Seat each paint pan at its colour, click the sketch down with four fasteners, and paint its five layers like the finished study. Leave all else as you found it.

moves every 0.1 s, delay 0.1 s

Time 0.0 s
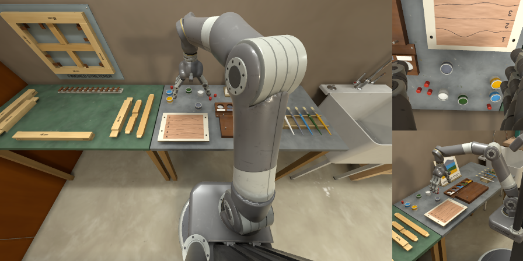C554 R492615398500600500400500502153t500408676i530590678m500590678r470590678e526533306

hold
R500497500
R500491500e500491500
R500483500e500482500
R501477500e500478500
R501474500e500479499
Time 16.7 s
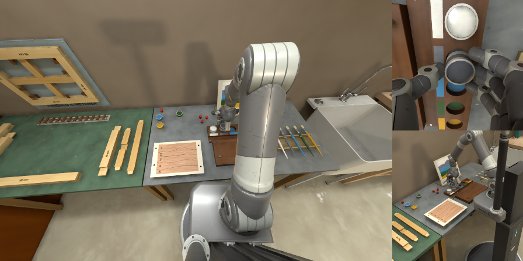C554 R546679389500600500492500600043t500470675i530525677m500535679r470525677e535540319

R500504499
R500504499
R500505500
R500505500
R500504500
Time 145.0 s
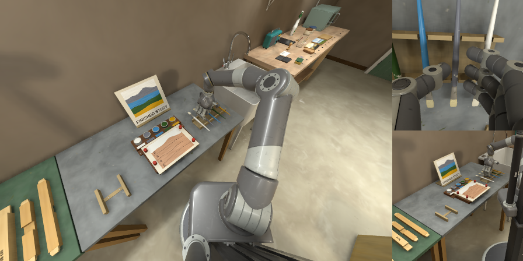C554 R514678416494600495426492434022t500477676i530522678m500521678r470522678e564569342

R500500500
R500504500500501500500
R500508500
R500513500
R500515500t500503500i500496500m500496500r500496500
R500513500t500504500i500495500
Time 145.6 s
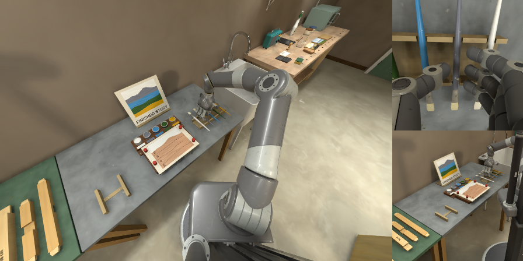C554 R514681416494600495425492434022t500477676i530522678m500521678r470522678e564570343

R500508500m500496500r500496500
R500504500t500504500i500495500m500495500r500495500
Rt500504500i500495500
Rt500504500i500495500m500495500r500496500
Rt500499500i500495500m500495500r500495500
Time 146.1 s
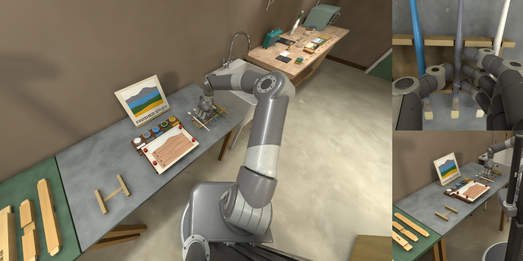C554 R514686416494600495425492434011t500481676i530516678m500516678r470516678e564572344

Rt500506498i500496499m500497499r500497499
R500500500t500523489i500489495m500489495r500489495
R500499500t500538478i500482491m500482491r500482491
R500492500t500540474i500479489m500479489r500479489
R498482499t500539475i500478490m500478490r500478490
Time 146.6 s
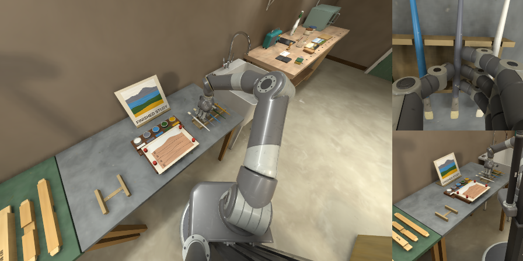C554 R514685416494600495425492434006t500484675i530512678m500513678r470513677e564572344

R493471495498501500500t500537477i500479490m500479490r500479490e498489493
R484464490495502501500t500532482i500482492m500482492r500482492
R470470481489504503500t500529484i500483493m500483493r500483493
R456480472483506505500t500533481i500481492m500481492r500481492
R450489468480507505500t500537477i500479490m500479490r500479490
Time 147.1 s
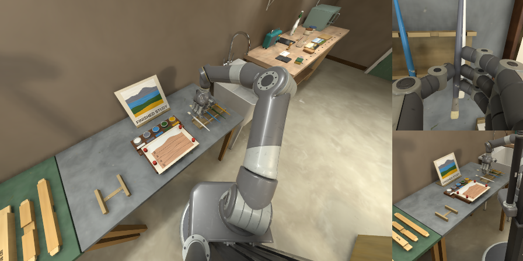C554 R504670409490598484422482439006t500485674i530512678m500513678r470513677e561567342

R448491467480507505500t500538476i500478489m500477489r500478489
R449491466480508505500
R450491466480508505500e485520514
R450492467480507506500r500478490
R450492467480507506500
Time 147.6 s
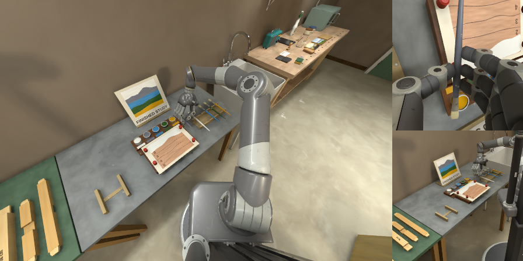C554 R476664390477585452418456462005t500485674i530512678m500513678r470513677e550574348

R450491466480508505500
R450491466481508506500
R451492466481507506500
R451492466480508506500
R451493467481508506500
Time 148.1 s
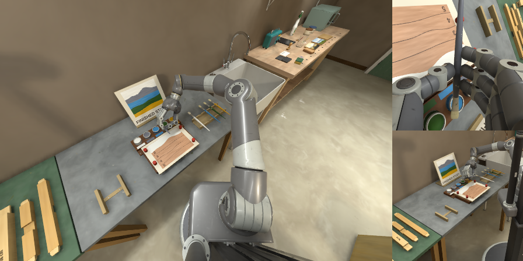C554 R448659371462559429420440493005t500485674i530512678m500513678r470513677e542585354

R455495469483507505500
R467505477487505504500
R480517487492504503500
R492519495
R499515499
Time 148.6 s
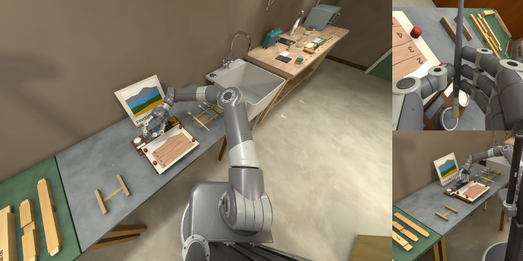C554 R429661358452538421425436516005t500485674i530512678m500513678r470513677e537597357

R501508500t500536478i500479490m500478490r500479490
R500504500t500532482i500481491m500481491r500481492
Rt500529485i500483493m500483493r500483493
Rt500533481i500481491m500480491r500481491
R501499501t500538476i500478489m500477489r500477489
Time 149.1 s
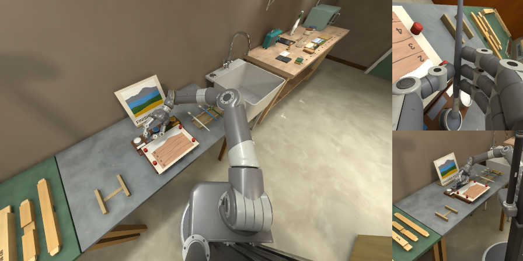C554 R429664358451538422425436516006t500485674i530512678m500513678r470514678e536599358

R501492501
R502485497t500538477
R509481483500499500500t500534481i500480491m500480491r500480491
R518482468500497500500t500529484i500483492m500482492r500482492
R525488457499496500500t500527486i500484493m500484493r500484493
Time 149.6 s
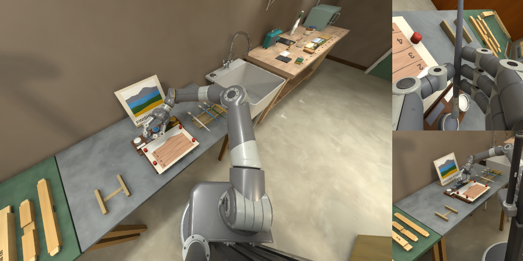C554 R432657353452538421425436515006t500485674i530512678m500513678r470514678e540594357

R528496451499496500500t500531483i500482492m500481492r500482492e532482491
R528500449500496500500t500534480i500480490m500479490r500479490
R526502452500496500500t500538477i500478489m500477489r500477489
R516511465
R505520480499498500500
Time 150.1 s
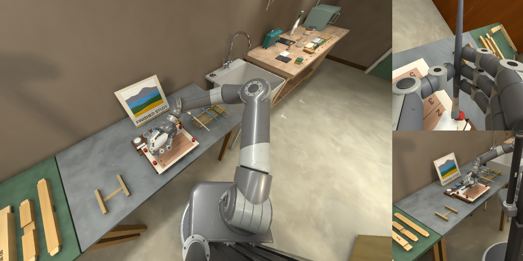C554 R446656328457538418424436510005t500485674i530512678m500513678r470514678e555583352

R499520491t500536479i500479490m500478490r500478490
R500515498500499500500t500532482i500481491m500480491r500480491
R508508506t500528486i500484493m500483493r500483493
R514503513t500529485i500483492m500482492r500482492
R517502519t500532482i500483492m500480491r500478490
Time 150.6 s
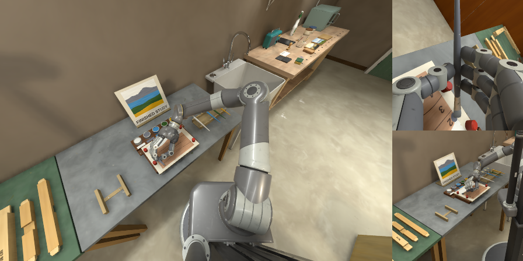C554 R448664326458538417424435509006t500485675i530511677m500513678r470515678e556587353

R518501522t500536478i500481491m500478489r500475488
R519500520t500538477i500480491m500477489r500474488
R521500518r500474487
R522501518t500537477
R522501520
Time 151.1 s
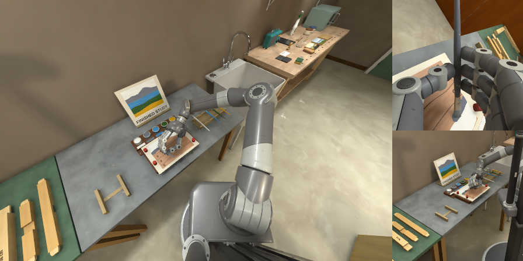C554 R459664336458538417424435509005t500485674i530511677m500513678r470515678e562588352

R519500524
R517500527
R515501529
R515501528
R517501522
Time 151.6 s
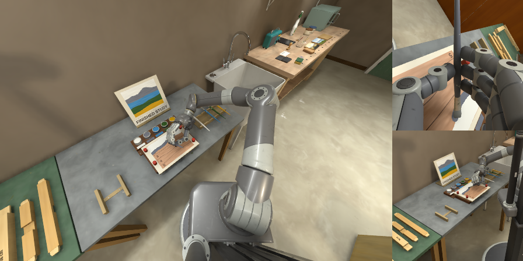C554 R468664350458538418424435509005t500485674i530511677m500513678r470515678e565590352

R520501516
R526500512
R531500512
R532500514
R530500516
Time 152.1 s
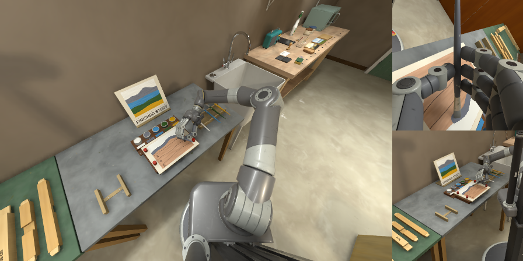C554 R481664358458538418424435509005t500485674i530511677m500513678r470515678e569591351

R524501515
R517500512
R508494506
R498490498
R482492482t500535479i500480490r500476489
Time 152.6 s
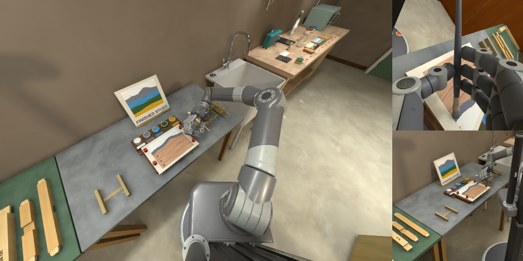C554 R491662363458538418424436510005t500485674i530512678m500513678r470514677e572592350

R468497468t500531484i500483492m500480491r500479491
R462499463t500526487i500485493m500483492r500482492
R461499462t500530484i500483492m500481491r500480491
R462500462t500534481i500480491m500479490r500478490
R462500463t500537477i500478489m500477488r500476488
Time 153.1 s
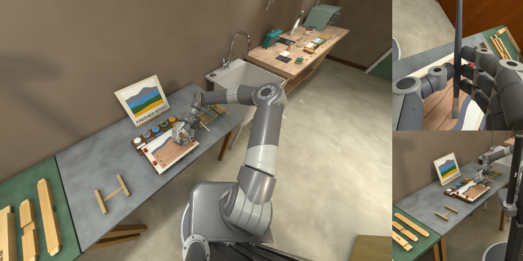C554 R473661346459538417424436509006t500484675i530512678m500513678r470514677e569586349

R462500463
R462499462
R461499462
R464501465
R478506478
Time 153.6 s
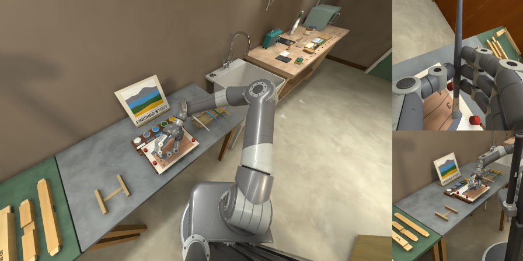C554 R452661326459538417424436509005t500485674i530512678m500513677r470514677e560584351

R494510494
R508507506
R515503512t500533481i500481491m500479490r500478490
R519501518t500537478i500480490m500476489r500474488
R522501522
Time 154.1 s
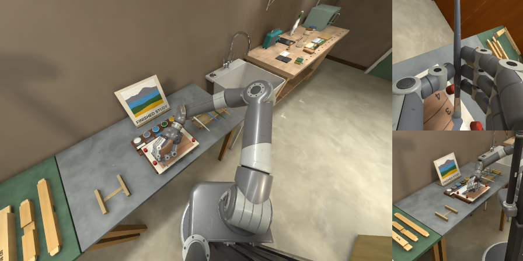C554 R453664325458538417424435509005t500485674i530511677m500513677r470515678e559585352

R525501522
R527501521m500476488
R526501524
R523501529
R520501532
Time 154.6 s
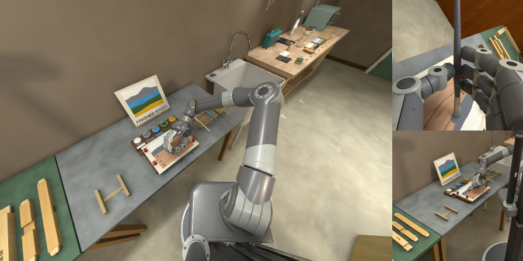C554 R466664337458538418424435509005t500485674i530511677m500513678r470515678e566586350

R519501534
R519500528
R520501520
R527501515
R533500513
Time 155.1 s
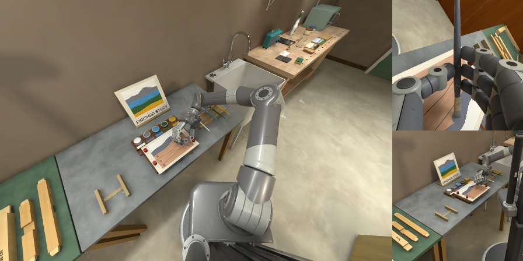C554 R477664351458538418424435509005t500485674i530511677m500513678r470515678e568589350

R533500515
R529501518
R523501517
R518499514
R509494507
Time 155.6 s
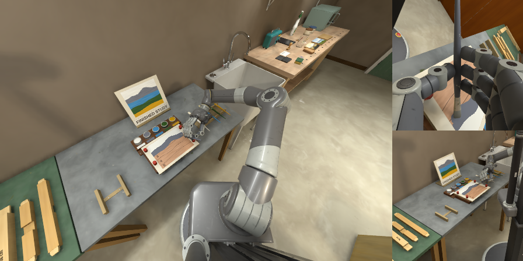C554 R492664360457538418424435509005t500485674i530511677m500513678r470515678e574590348

R501490501
R498492499t500535480m500477489r500476488
R499497499t500530484i500482492m500480491r500479490
Rt500525487i500485493m500483492r500481491
hold
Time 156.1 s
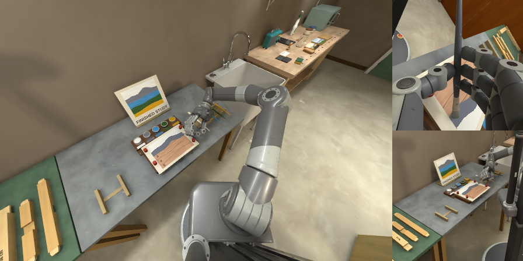C554 R493661361458538418424436509006t500485675i530512678m500513678r470514678e574588348

R497500497
R482500484
R466500470
R458500463t500528486i500484493m500482492
R458500463t500532483i500482491m500480490r500479490
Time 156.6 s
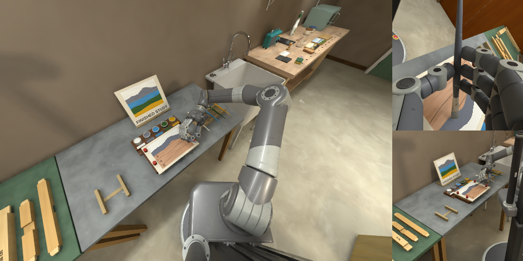C554 R483661352458538417424436509006t500484675i530512678m500513677r470513677e573587348

R459499464t500535480i500479490m500478489r500477489
R459499463t500537478i500478489m500476488r500476488
R459500463
R462501466
R476506479
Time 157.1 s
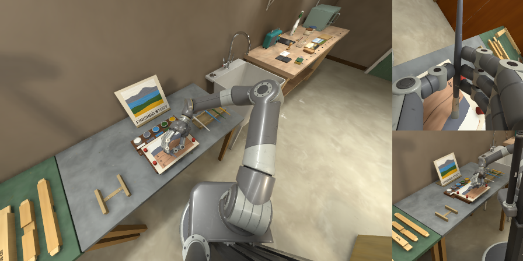C554 R460661331459538417424436509005t500484675i530512677m500513677r470513677e564583349

R493510494
R507508505
R514503512
R523501521i500480490r500474487
R531501529
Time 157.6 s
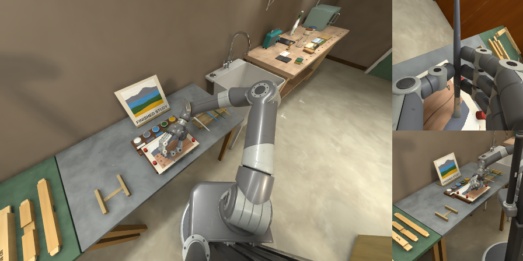C554 R460664331458538417424435509005t500484675i530511677m500513677r470514677e563585351

R536501534
R536501534
R534501533
R533501530
R527501524
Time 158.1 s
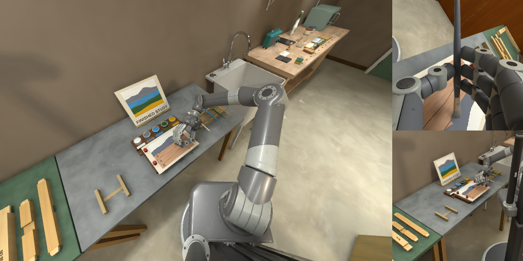C554 R478664348457538418425435509005t500484675i530511677m500513677r470514677e570587349

R518500516
R508495507
R501488501
R499478500500500499500t500535480i500481491m500478489r500476488
R501475505503499498500t500530484i500483493m500480491r500479490
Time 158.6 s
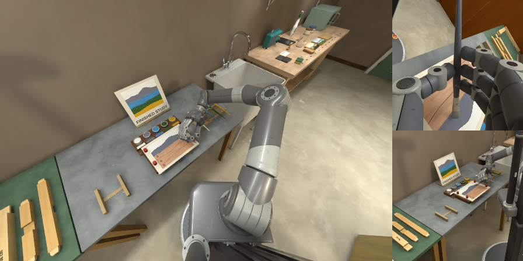C554 R484660354458538418424436509005t500484675i530511677m500513677r470514677e572587348

R510486523512496497500t500526488i500486494m500483492r500482492
R518499541522493495500t500528486i500485493m500482492r500481491
R522508549526491494500i500484493
R524511551527491494500t500530484i500483492m500481491r500480491
R525513552528491494500t500534481i500481491m500479490r500478490
